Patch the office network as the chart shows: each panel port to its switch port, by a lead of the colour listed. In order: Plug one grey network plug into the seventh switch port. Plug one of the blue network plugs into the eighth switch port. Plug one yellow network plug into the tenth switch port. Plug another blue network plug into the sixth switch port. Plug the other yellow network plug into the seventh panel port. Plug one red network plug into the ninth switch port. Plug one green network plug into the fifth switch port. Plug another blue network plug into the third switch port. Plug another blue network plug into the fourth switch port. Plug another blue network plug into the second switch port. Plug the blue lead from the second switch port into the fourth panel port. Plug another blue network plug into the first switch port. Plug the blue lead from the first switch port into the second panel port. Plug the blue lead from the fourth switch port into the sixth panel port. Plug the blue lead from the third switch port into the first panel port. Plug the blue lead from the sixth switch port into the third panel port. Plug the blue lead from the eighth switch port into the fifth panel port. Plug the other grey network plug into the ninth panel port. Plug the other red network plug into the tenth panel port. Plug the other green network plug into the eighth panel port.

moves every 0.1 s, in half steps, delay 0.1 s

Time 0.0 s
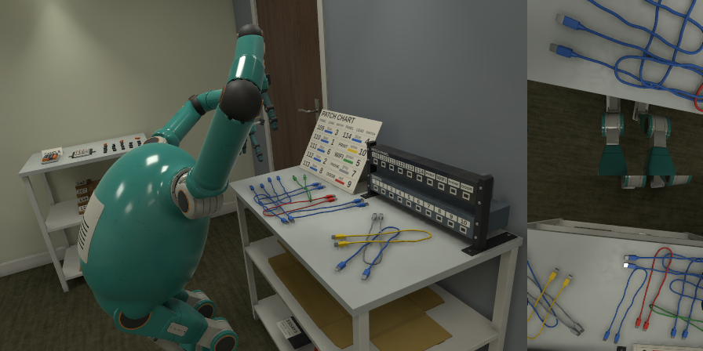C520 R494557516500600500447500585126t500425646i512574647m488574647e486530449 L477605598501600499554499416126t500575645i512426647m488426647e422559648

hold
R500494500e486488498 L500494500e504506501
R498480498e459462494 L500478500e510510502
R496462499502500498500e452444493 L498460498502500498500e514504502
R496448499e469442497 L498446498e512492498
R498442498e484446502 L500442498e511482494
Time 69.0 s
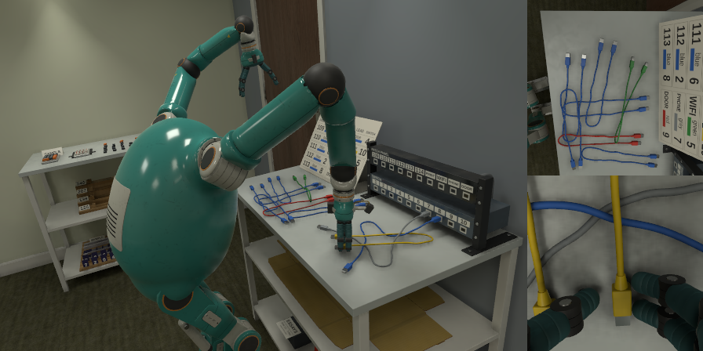C520 R547649488498600499486499401021t500481645i512519647m488518647e532527453 L491544623512598514594484531126t500575645i512426647m488426647e422520637

Rt500505500i500495500m500495500
Rt500505500i500494500m500495500
Rt500505500i500494500m500495500
Rt500505500i500495500m500495500
Rt500500499i500494500m500499500
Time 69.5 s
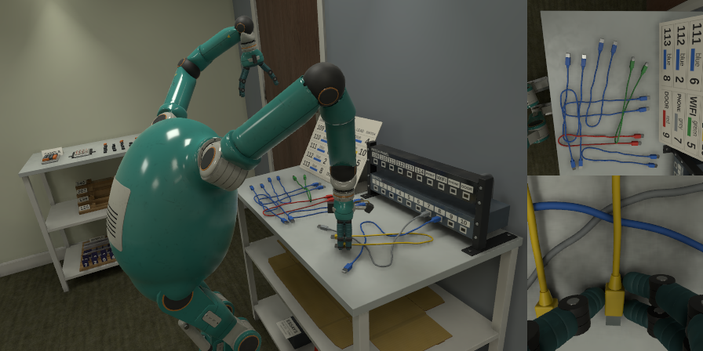C520 R547649488498600499486499401011t500485646i512513647m488512647e532527453 L491544623512598514594484532126t500575645i512426647m488426647e422521637

Rt500512495i500491496m500491496
Rt500525487i500482491m500482491
Rt500533480i500476487m500475486
hold
Ri500476487
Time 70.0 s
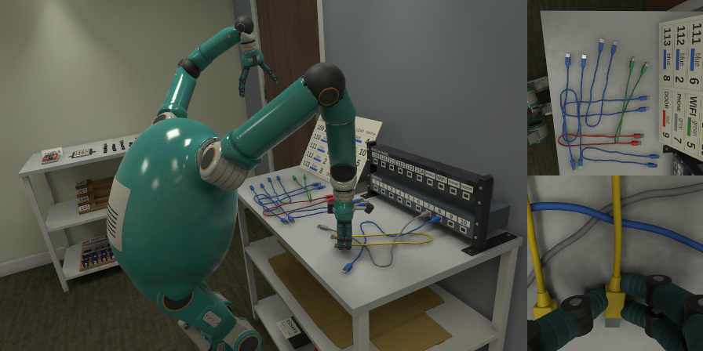C520 R547649488498600499486499401006t500487644i512511646m488511646e532527453 L491544623512598514594484532126t500575645i512426647m488426647e422521637

Rt500530482
hold
hold
R501472494500492502500e487504453
R503442491500480502500e472502419
R502430488500460502500t500527484i500478489m500478489
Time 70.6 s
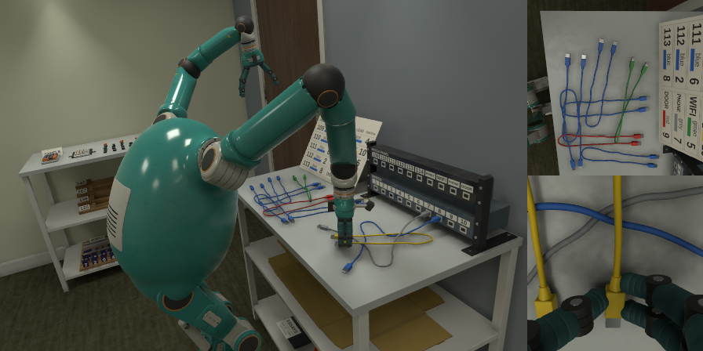C520 R547643487498600499492499400006t500487644i512511646m488511646e529527444 L492544623512598514594484531126t500575645i512426647m488426647e422521637

R503432479498442502500t500530482i500476488m500475487
R507432477498434502500
R509436476498432502500
R510444470498432502500i500476487
R509450466496432503500
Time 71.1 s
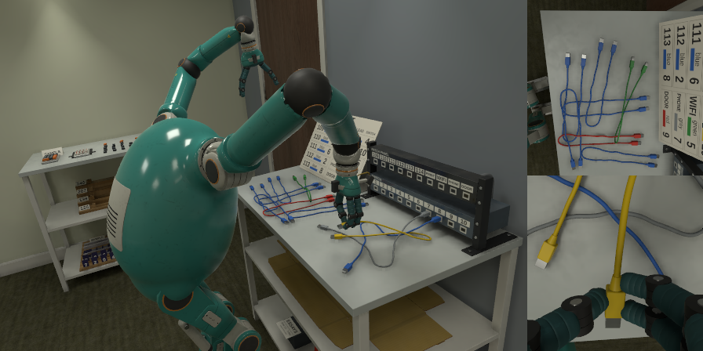C520 R549626481498600496549498413006t500487644i512511646m488511646e519526429 L492544623512598514594484532126t500575645i512426647m488426647e422521637

R512458462496432503500t500528483i500478488m500477488
R515468455498432500500t500523488i500482491m500481491
R517478449498432500500t500521489i500483492m500483492
R518484445498432500500
R519492440498432500500t500522489
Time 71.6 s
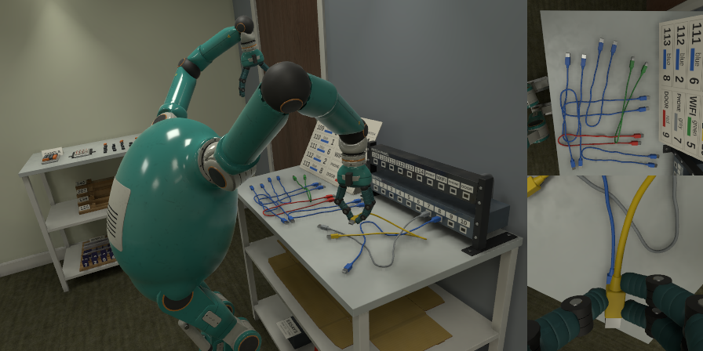C520 R553618469500600493588496453007t500487644i512511646m488511646e510522425 L491544623512598514594484532126t500575645i512426647m488426647e422521637

R523498440498430498500
R526500444498432498500
R529500449498432498500
R532500459498432498500
R538500470498432498500
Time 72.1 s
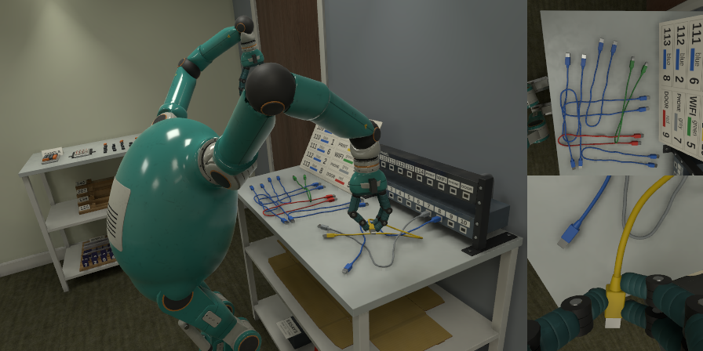C520 R561617453506600493598495521007t500487644i512511646m488511646e503522420 L491544623512598514594484532126t500575645i512426647m488426647e422521637

R544500481498432498500
R547500491500430498500
R553500504499432496500
R559500513499432496500
R562502523499432496500
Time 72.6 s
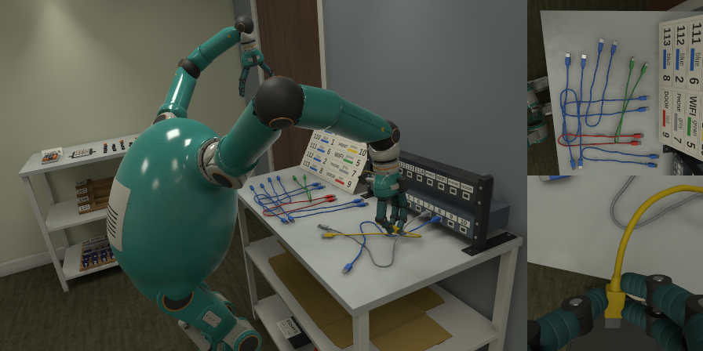C520 R574617452512599497566494575007t500487644i512511646m488511646e509530417 L491544623512598514594484532126t500575645i512426647m488426647e422521637

R563504527499432496500
R563506529499432496500
R563508531502432498500
R560512533502432498500
R560514533501430496500
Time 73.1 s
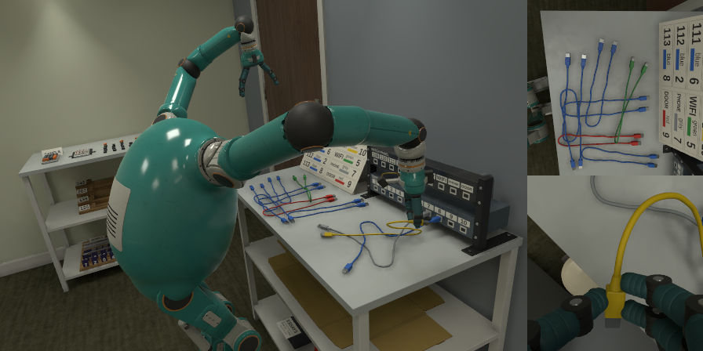C520 R591619460512599506509493599007t500487644i512511646m488511646e522544418 L491544623512598514594484532126t500575645i512426647m488426647e422521637

R560520535501432496500
R560528535501434496500
R564544537501440496500
R564556537502452498500t500523488i500482491m500481491
R555562530502474498500t500526485i500479489m500479489
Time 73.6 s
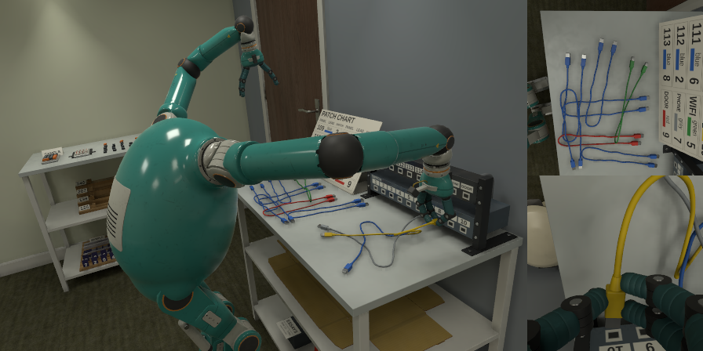C520 R608629469509599513454492588007t500487644i512511646m488511646e537563426 L491544623512598514594484531126t500575645i512426647m488426647e422521637

R548558521500492498500t500529483i500477488m500476488
R543544518t500530482i500476487m500475487
R539526518500500498500
R526512510t500528483i500477488m500477488
R509504503t500523488i500482491m500481491
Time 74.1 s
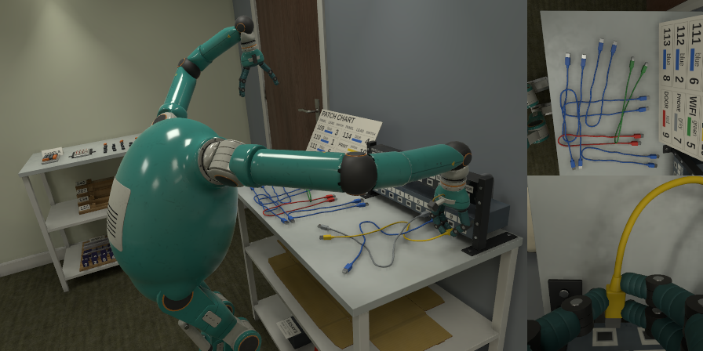C520 R618639474509599514450492586006t500488644i512511646m488511646e544573436 L492544623512598514594484532126t500575645i512426647m488426647e422521637

Rt500521489i500483492m500482492
hold
hold
R512502498499498504500
R520504497498496510500
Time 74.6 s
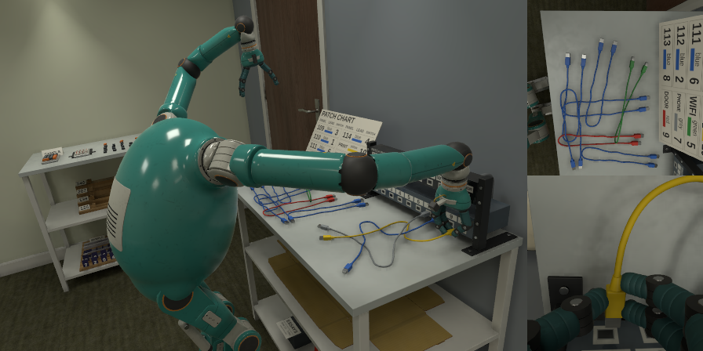C520 R619639474508599513450492586007t500487644i512511646m488511646e546575438 L491544623512598514594484531126t500575645i512426647m488426647e422521637

R519502503
R515500508
R517498507
R521498507
R522500509t500524487i500480491m500480490
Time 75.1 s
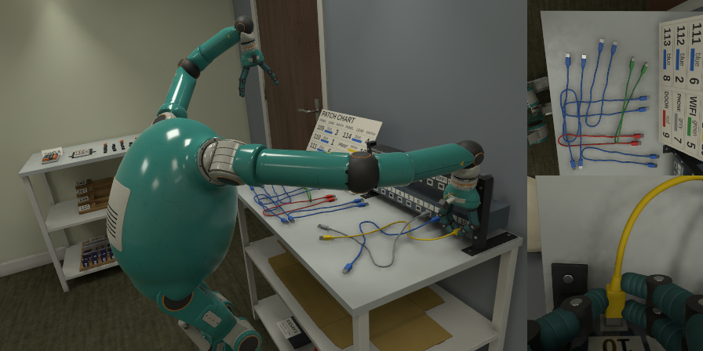C520 R623639475503599513449491586007t500488644i512511646m488511646e550577448 L491544622512598514594484531126t500575645i512426647m488426647e422521637

R517502507t500525486i500479490m500479489
R509500503t500519491i500484493m500484493
R498500498t500506498i500495498m500495498
R493500497t500497501i500502500m500503500
R494500499t500496501i500503500m500504500
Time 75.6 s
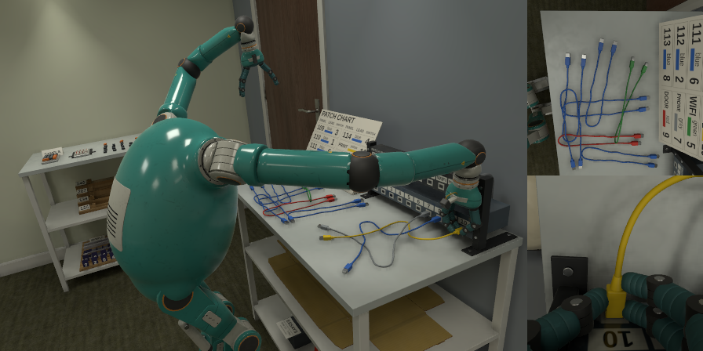C520 R624640475504599513449491586009t500486645i512513647m488513647e550577447 L492544623512598514594484532126t500575645i512426647m488426647e422521637

R494500499i500503500
R494500499t500498501i500502500
Ri500501500
R500500498t500501500
Rt500501500
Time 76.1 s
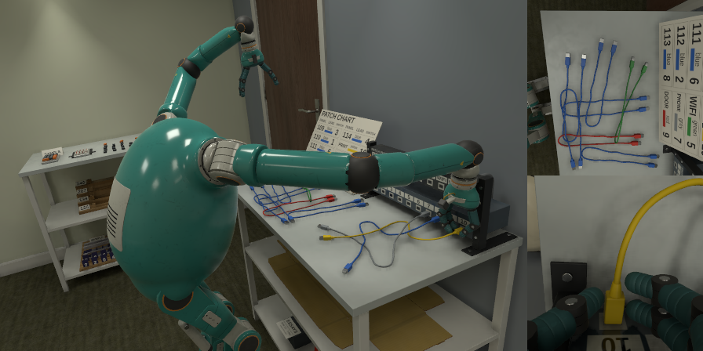C520 R623640475504599513449491586015t500483646i512515646m488515647e549577446 L491544623512598514594484532126t500575645i512426647m488426647e422521637

Rt500506500i500495500m500495500
hold
Rt500506500i500495500m500495500
Rt500508497i500495498m500495498
Rt500521489i500484493m500484493
Rt500532481i500475488m500475488
R507500503t500534478i500473486m500472486
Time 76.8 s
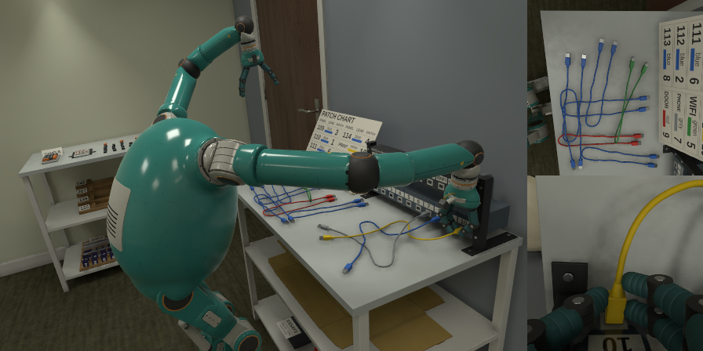C520 R623640474504599513449491586007t500488646i512512647m488512647e549577446 L492544623512598514594484532126t500575645i512426647m488426647e422521637

R518498509
R522498513
R520498511
R513498508
R503500504
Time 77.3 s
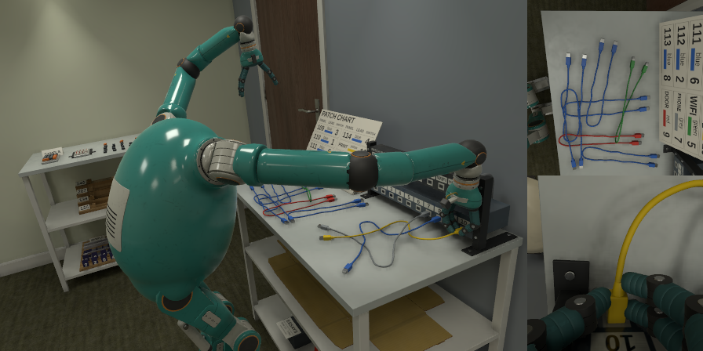C520 R624640474502599512449491586006t500490645i512512647m488513647e550578449 L491544622512598514594484531126t500575645i512426647m488426647e422521637

R498500502
hold
R501498504
hold
hold
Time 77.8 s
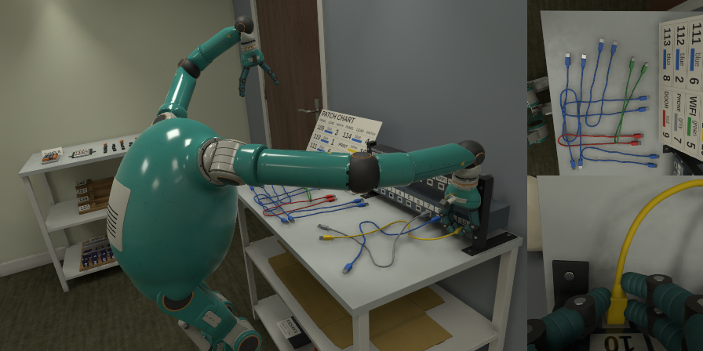C520 R623640474504599513450491586006t500489645i512512647m488512647e549578447 L491544623512598514594484532126t500575645i512426647m488426647e422521637

Rt500529482i500476488m500475488
Rt500515491i500488494m500487494
Rt500497499i500502499m500501499
Rt500491500i500507500m500507500
Rt500491501i500508501m500508500
Rt500492501
Rt500498500i500503500m500502500
hold
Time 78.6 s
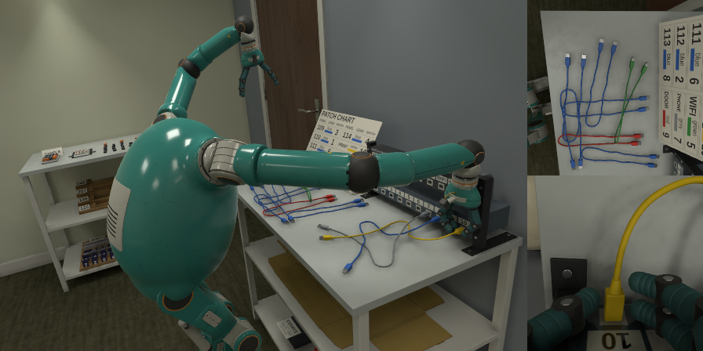C520 R623639475504599513449491586024t500479646i512519647m488520647e549578447 L491544623512598514594484532126t500575645i512426647m488426647e422521637

Ri500499500
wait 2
R487476494500504500500t500499500i500502500m500501500
R470452490500510500500
R444446490498524500500
R419460500498536502500t500499500m500501500
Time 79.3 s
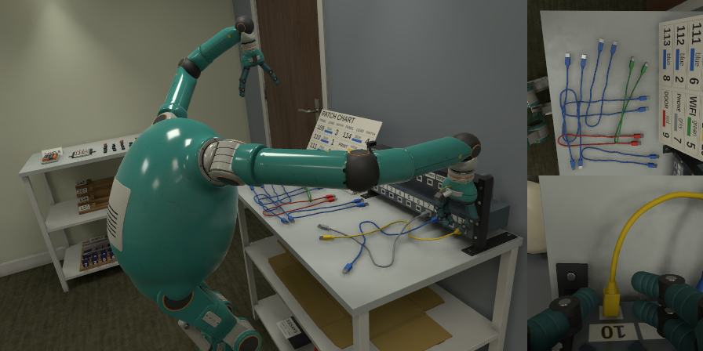C520 R619633474505599512454491588025t500479645i512520647m488520647e547574442 L492544623512598514594484532126t500575645i512426647m488426647e422521637

R405476525499544504500
R398492548499546504500
R396500560499546504500e476462475 Le498500500
R398502562499546504500
R396502564499546504500
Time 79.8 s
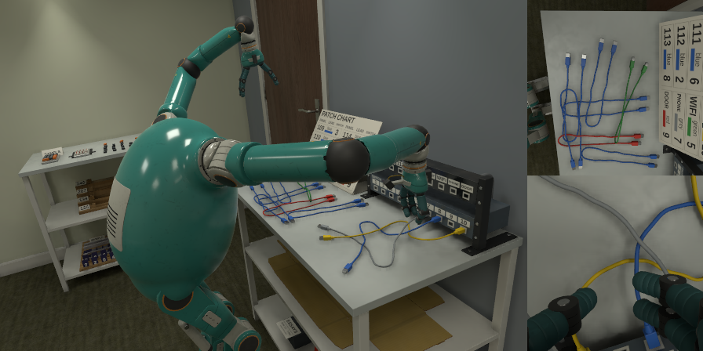C520 R591629486508599507497493600026t500478645i512521647m488521647e537561426 L491544623512598514594484532126t500575645i512426647m488426647e422520637

R396502564499546504500
R396500564498548502500
R396502564498548502500
R396502564499548504500
R394502564499548504500
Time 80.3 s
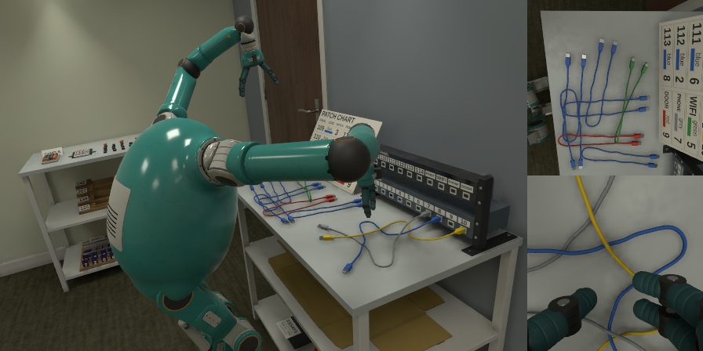C520 R563629504508600502540494591026t500478645i512521647m488521647e540564430 L491544623512598514594484532126t500575645i512426647m488426647e422520637

R395500566499550504500e539534557
R395500566501550504500
R395502566501550504500
R393504567499550504500
R393506567500550502500
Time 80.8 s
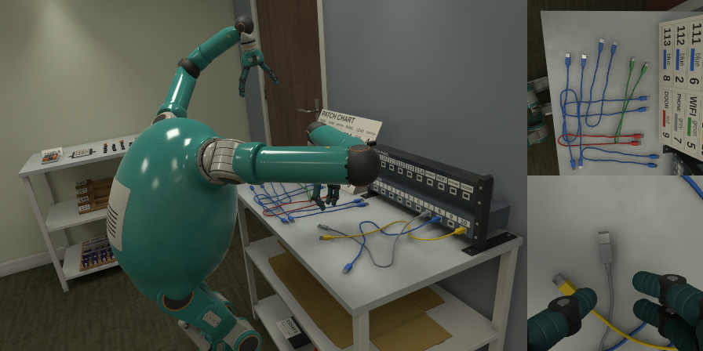C520 R533630522506600499577496564026t500478645i512521647m488521647e551576452 L492544622512598514594484532126t500575645i512426647m488426647e422520637

R395512566500550502500
R402524563501550504500
R413532554501544504500e502534607
R448524532502528502500e498514565
R483508511e499502520
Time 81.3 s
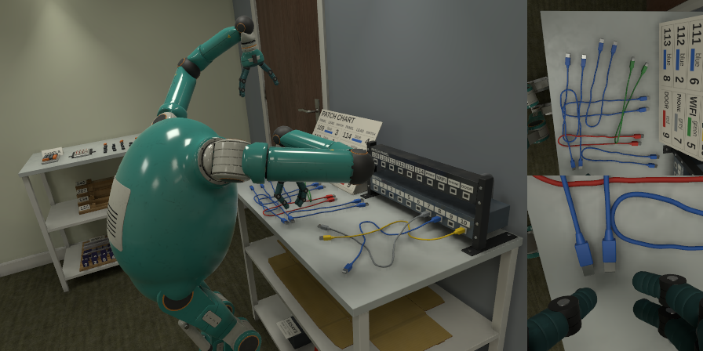C520 R510635537503600498595498530026t500478645i512521647m488521647e554586480 L491544623512598514594484532126t500575645i512426647m488426647e422521637

hold
hold
R500500500
hold
R505512495t500505500i500495500m500495500
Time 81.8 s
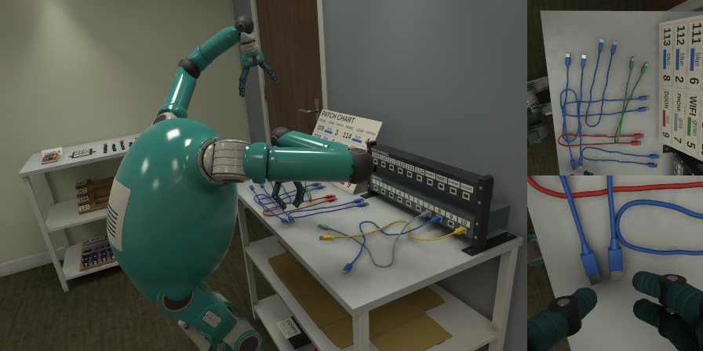C520 R510635537503600498596498529026t500478645i512521647m488521647e554586480 L491544623512598514594484532126t500575645i512426647m488426647e422521637

R514534486500498500500
R517546481t500501500i500499500m500499500
R514546484500498500500t500507498i500494498m500494498
R509540491500498500500t500501500i500499500m500499500
R503536495t500506498i500495498m500495498
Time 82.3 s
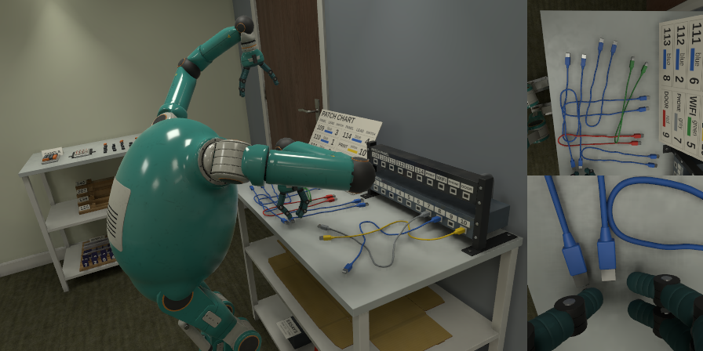C520 R513646534503600498595498531013t500485644i512515646m488515646e553591473 L491544623512598514594484532126t500575645i512426647m488426647e422521637

R498524498t500498501i500501501m500501501
R492512501
R490502501t500495501i500504501m500504501
R490500501t500496501
R491502505i500503500
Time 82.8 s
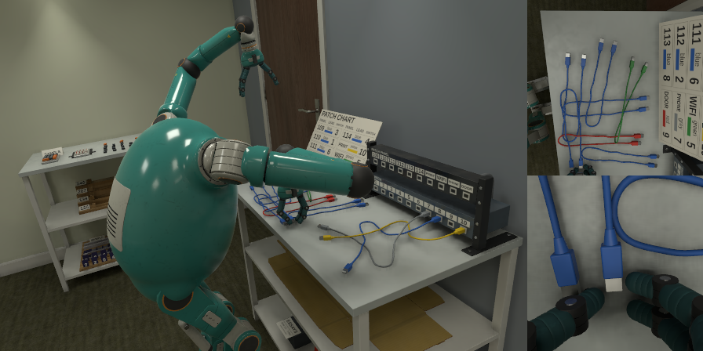C520 R512649534503600498595498531017t500483645i512516647m488517647e552593473 L491544623512598514594484532126t500575645i512426647m488426647e422521637

R492502511t500497501
R494500517
R494502517
R494502517
R496502517i500499500
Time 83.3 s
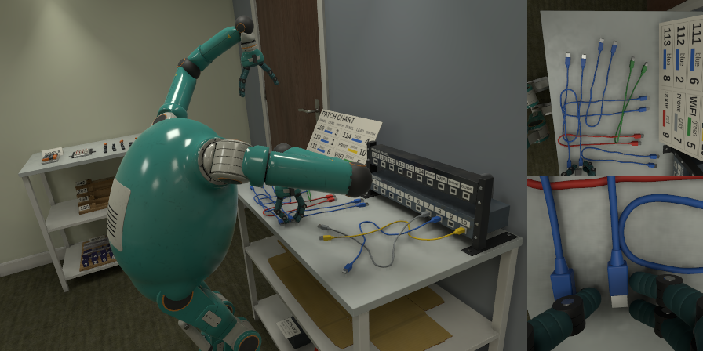C520 R510649538503600498595498531020t500481645i512519647m488518647e552595479 L491544623512598514594484532126t500575645i512426647m488426647e422521637

R496502517t500500501
R495506519
R496506515
Rt500504500i500496500m500496500
Rt500505500i500495500m500495500
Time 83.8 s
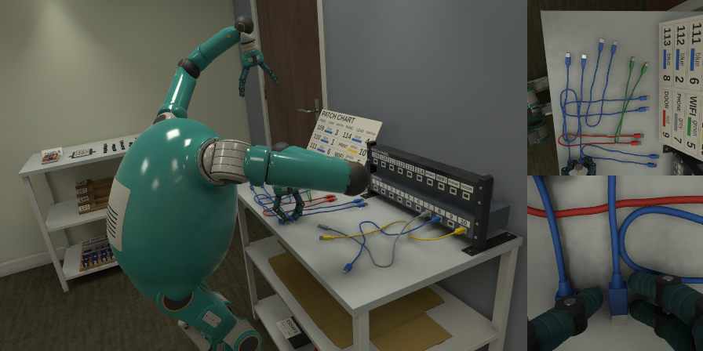C520 R509649541503600498595498531017t500483645i512517647m488517647e552595482 L491544622512598514594484531126t500575645i512426647m488426647e422521637

R500506502i500495500m500495500
Rt500505500i500495500m500495500
Rt500499500i500495500m500499500
Rt500506498i500495498m500495498
Rt500519491i500485493m500484493
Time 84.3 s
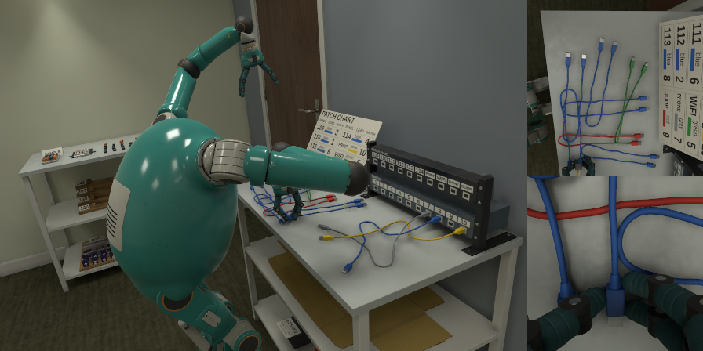C520 R509649541503600498595498531011t500485645i512513647m488513647e552595483 L491544622512598514594484531126t500575645i512426647m488426647e422521637

Rt500530483i500477488m500476488
Rt500532480i500475487m500474487
hold
hold
R504476497500496500500
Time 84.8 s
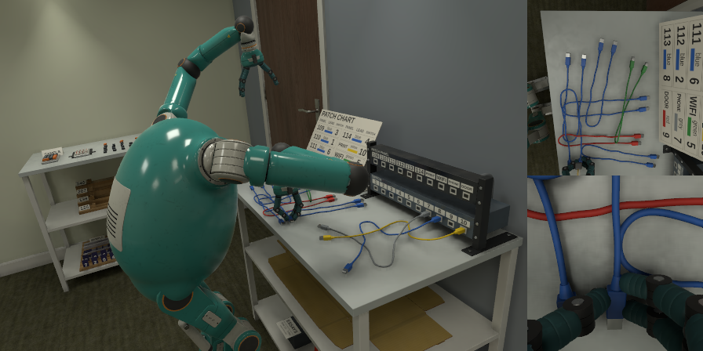C520 R508649541503600498595498531006t500489644i512511646m488512646e552596483 L491544623512598514594484532126t500575645i512426647m488426647e422521637

R505444495500492500500
R510424488500480498500
R517416481498470498500
R522410472498460498500e512422474
R527410466498456498500e510402456
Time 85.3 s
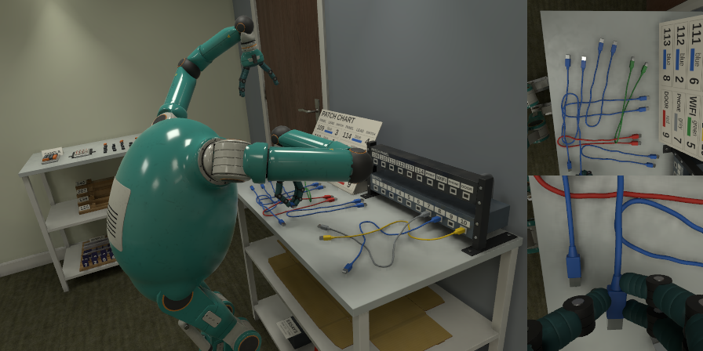C520 R512630537504600499586497551006t500489644i512511646m488512646e555581479 L491544623512598514594484532126t500575645i512426647m488426647e422521637

R537420452498452498500e503412427
R551434438498446498500e494438396
R563460422500446498500e478458368
R572482414500448498500e460462352
R576496414500448498500e442466357
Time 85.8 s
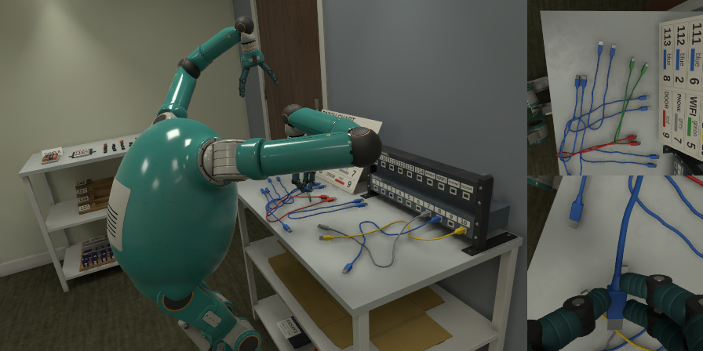C520 R527615519507600501552495585006t500489644i512511646m488512646e550564449 L492544623512598514594484531126t500575645i512426647m488426647e422521637

R583502419500446498500
R593508433500444498500
R604510452502444498500
R611516473502444498500
R614520491502446498500
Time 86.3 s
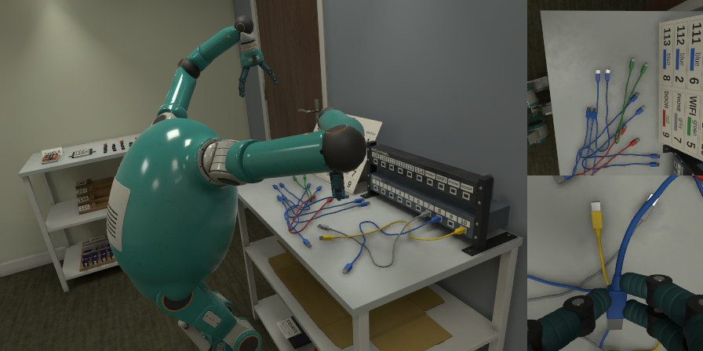C520 R553617503507600506504494600006t500489644i512511646m488512646e536556426 L491544622512598514594484532126t500575645i512426647m488426647e422521637

R614522505502448498500
R613522513502450498500
R608524516501454496500
R602530519503458495500
R590542519502466498500
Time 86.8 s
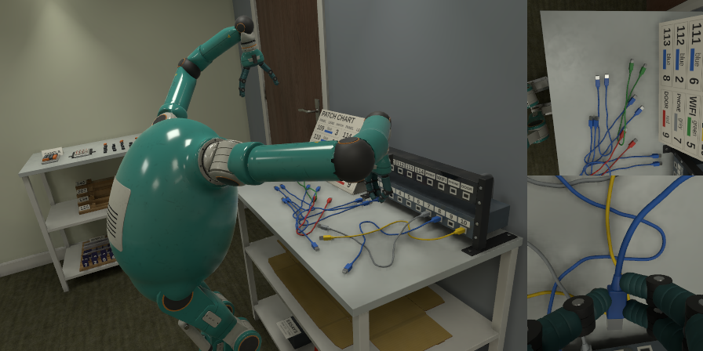C520 R583624505505599510461492592006t500489644i512511646m488512646e543567434 L491544623512598514594484532126t500575645i512426647m488426647e422521637

R576554521502476498500e527540546
R560558521
R546556521500496498500
R539542520
R537524519
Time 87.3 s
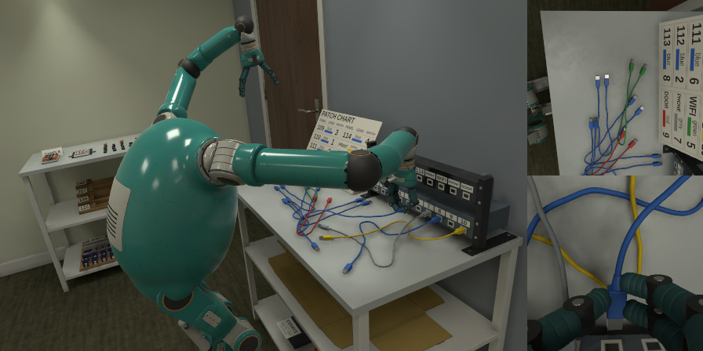C520 R599638510504599511451492587006t500489644i512511646m488512646e549577446 L491544623512598514594484531126t500575645i512426647m488426647e422521637

R524510513
hold
R500500500
hold
hold
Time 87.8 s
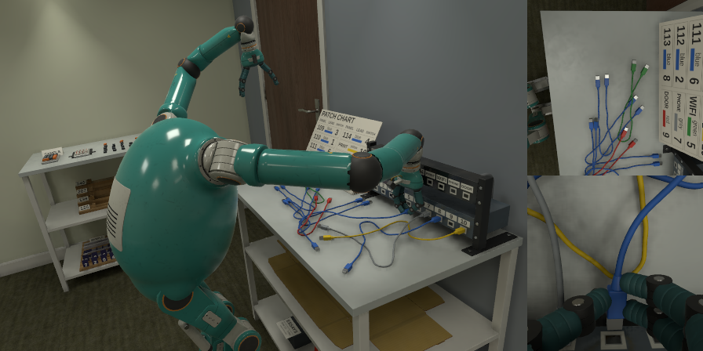C520 R602639511504599511451493587006t500489644i512511646m488512646e550578449 L491544623512598514594484531126t500575645i512426647m488426647e422520637

R509502505504498501500
R517504507508496501500
R519502507
R517500506
R517496507
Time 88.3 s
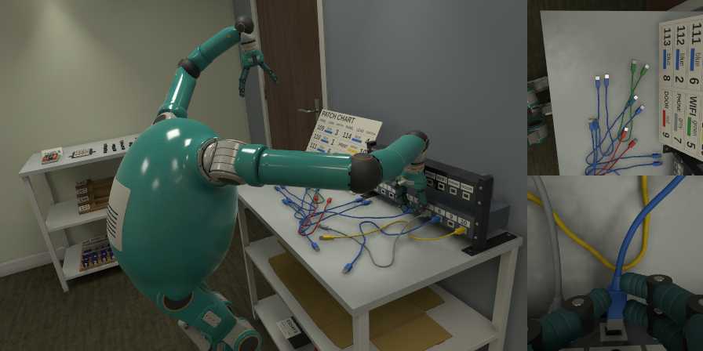C520 R605640513504599515450489586006t500489644i512511646m488512646e551580451 L492544623512598514594484532126t500575645i512426647m488426647e422521637

R520496509500500500500
R520496509
R515496508t500529482
R507496503t500522488i500482491m500480490
R498498498t500508497i500494498m500493497
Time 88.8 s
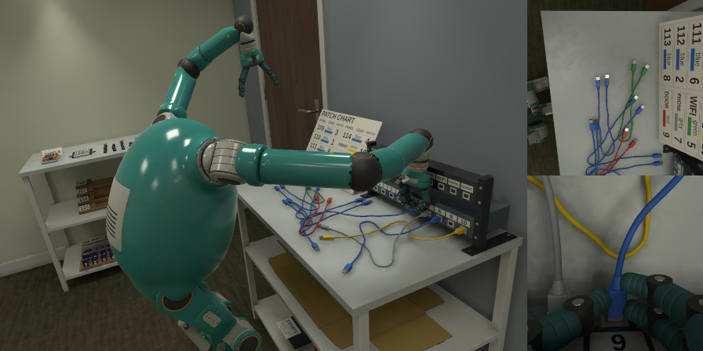C520 R607640514502599514450489586006t500489644i512511646m488512647e552580455 L491544622512598514594484531126t500575645i512426647m488426647e422521637

R498498498t500497501i500502500m500502499
R498498498t500495502i500503501m500503500
hold
R498500498t500497501i500502500
Rt500504500i500496500m500496500
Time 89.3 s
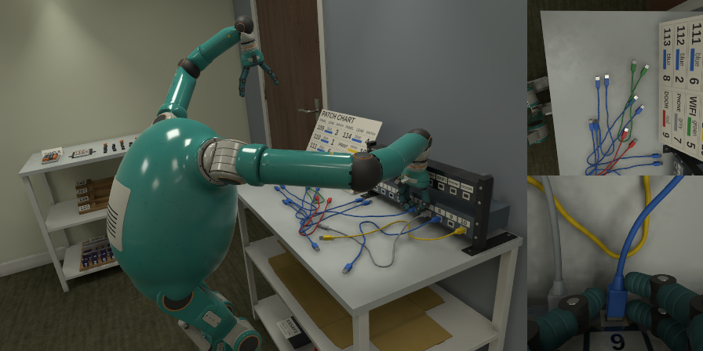C520 R607639513504599515450489586014t500484646i512515647m488515647e551580453 L491544623512598514594484532126t500575645i512426647m488426647e422520637

Rt500506500i500495500m500495500
Ri500495500m500498500
Rt500502499i500498499m500498499
Rt500514493i500489495m500489495
Rt500525485i500480490m500479490
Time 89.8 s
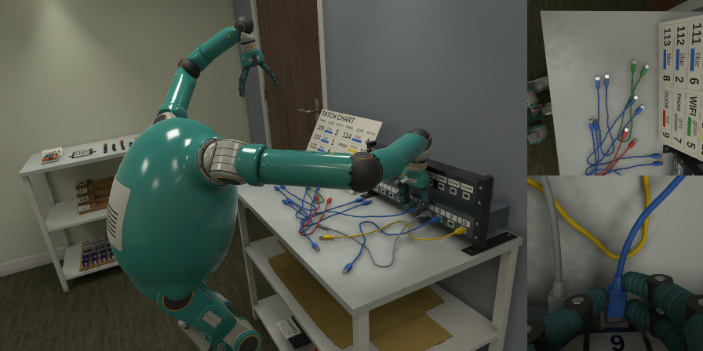C520 R607639513504599515450489586008t500488646i512512647m488514647e551580453 L491544623512598514594484532126t500575645i512426647m488426647e422521637

R500500500t500533479i500473486m500472486
R511498504
R520498509t500531480
R522498511
hold
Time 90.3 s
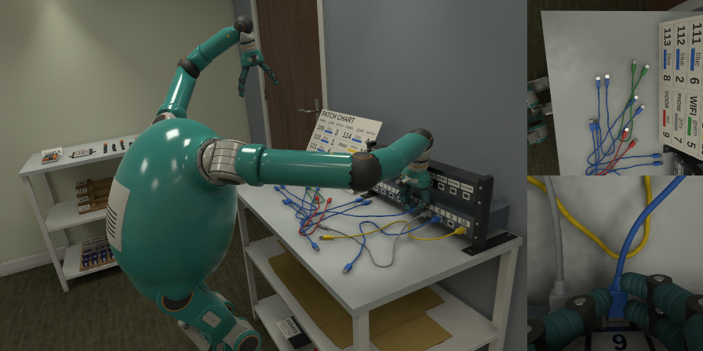C520 R608639514502599514450489586005t500490645i512511646m488513647e552581456 L491544622512598514594484531126t500575645i512426647m488426647e422520637

R505500503
R494500499
R494500499
hold
hold
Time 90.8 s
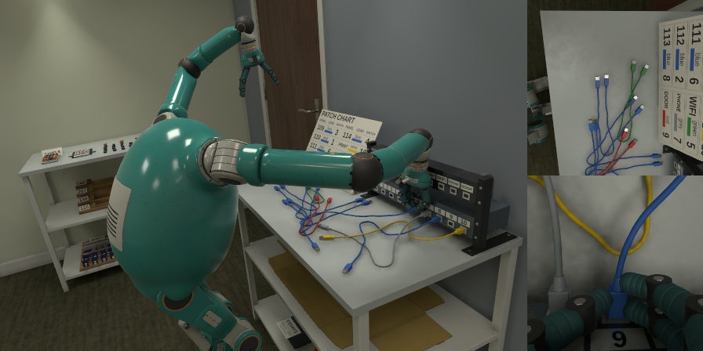C520 R608639514504599515450489586005t500490645i512511646m488513647e552580454 L492544623512598514594484532126t500575645i512426647m488426647e422521637

Rm500474487
Rt500522487i500482491m500481491
Rt500505496i500496497m500495497
Rt500492501i500506500m500505500
R496500499t500491501i500508501m500506500
Rt500491501i500508501m500507500
Rt500495501i500504501m500504501
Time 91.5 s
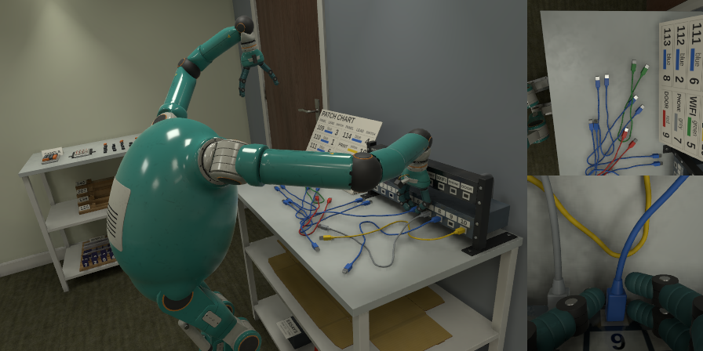C520 R607639513504599515450489586020t500481645i512518647m488518646e551580453 L491544623512598514594484531126t500575645i512426647m488426647e422521637

Rt500499500m500501500
hold
hold
hold
R489474496500490500500t500498500i500502500m500501500
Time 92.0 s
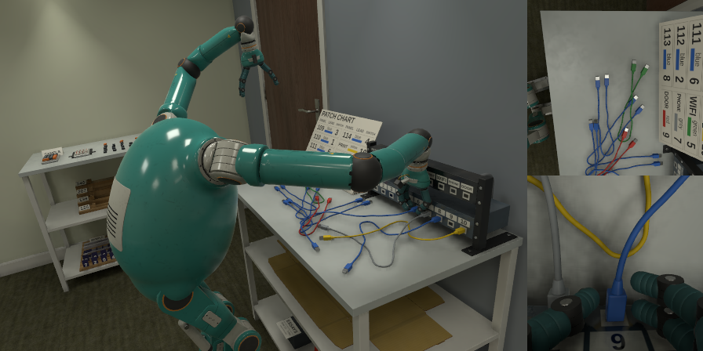C520 R607639514504599515450489586023t500480645i512519647m488519646e551580453 L491544623512598514594484532126t500575645i512426647m488426647e422521637

R474450490500478500500
R455448483498454500500
R436464477496434501500m500501500e488468461
R426478479496424501500
R421490484496422501500
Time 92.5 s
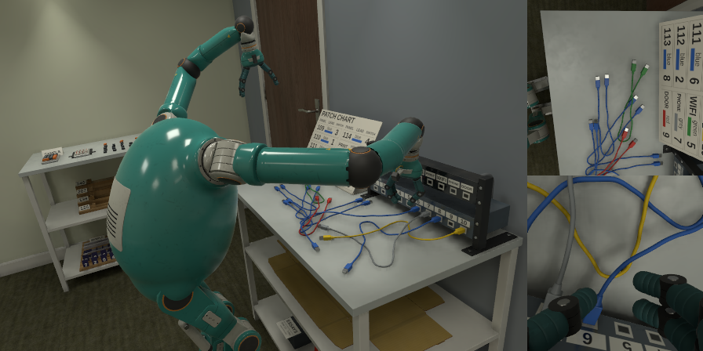C520 R594629509498599512417491555026t500478645i512521647m488521647e548573444 L491544623512598514594484531126t500575645i512426647m488426647e422521637

R417500486496422501500
R415502489498422498500
R415504489498422498500
R415502489498422498500
R415502489498422498500
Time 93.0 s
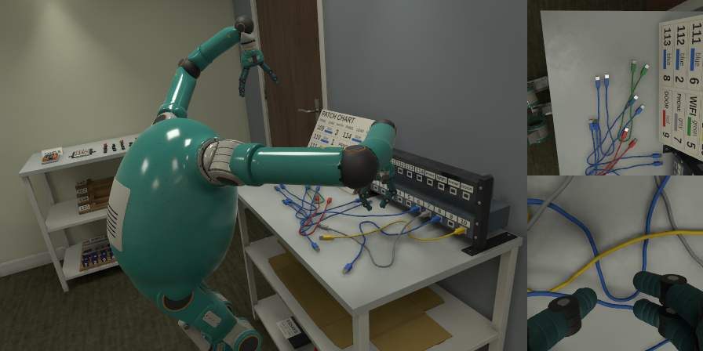C520 R571629506493600505401494484026t500478645i512521647m488521647e544570435 L491544623512598514594484532126t500575645i512426647m488426647e422521637

R415504487498422498500
R415506487500422498500e485480478
R415506489500422498500e487478484
R419510488500424498500
R419518488502422498500
